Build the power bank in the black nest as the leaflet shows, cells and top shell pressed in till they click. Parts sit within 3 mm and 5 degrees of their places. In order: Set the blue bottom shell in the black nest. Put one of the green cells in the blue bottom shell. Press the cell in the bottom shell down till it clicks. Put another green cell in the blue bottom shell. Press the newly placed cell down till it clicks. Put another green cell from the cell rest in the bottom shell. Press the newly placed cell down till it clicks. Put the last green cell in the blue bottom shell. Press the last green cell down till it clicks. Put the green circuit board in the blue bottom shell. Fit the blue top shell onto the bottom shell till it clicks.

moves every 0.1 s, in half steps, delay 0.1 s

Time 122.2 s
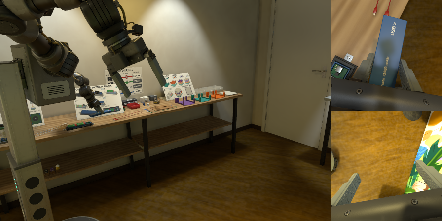C517 R489532404540590517586470459110e400476408 L363629684533588535572501431048e292529683

L403494459500526498500
L403494459500528500500
L416494460500524500500
L434494469500520500500
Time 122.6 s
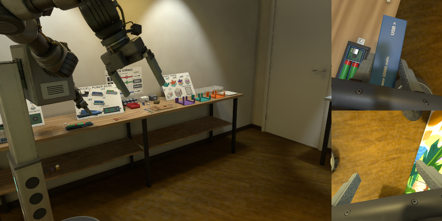C517 R488532404540590517586469459110e400476408 L343628676539588528558500419048e267528676

L453496478500514498500
L474500489
L491500496500502500500
hold
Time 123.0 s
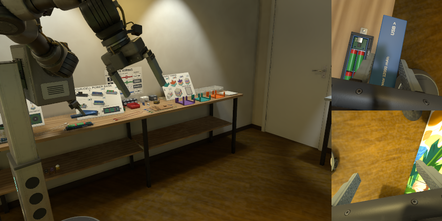C517 R488532403540590517586470459110e400476408 L337627673541588526553500415048e259527671

hold
L481508518
L458516536
L438532552
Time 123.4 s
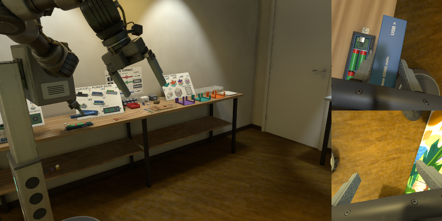C517 R489532404540590517586470459110e400476408 L333629676540588525553500415048e256526670

L435546556
L445558546
L461562533500498500500
L481554518
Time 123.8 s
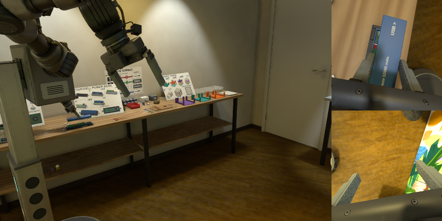C517 R488532404540590517586470459110e400476408 L322640686541588525553500415048e255528669

L491544508
L496534503e513524504
L498524500
L498518498
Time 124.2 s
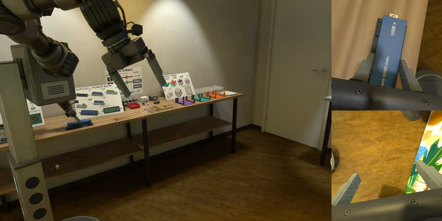C517 R489532404540590517586470459110e400476408 L321648687540588526554500416048e259533670

L500514500
hold
hold
hold
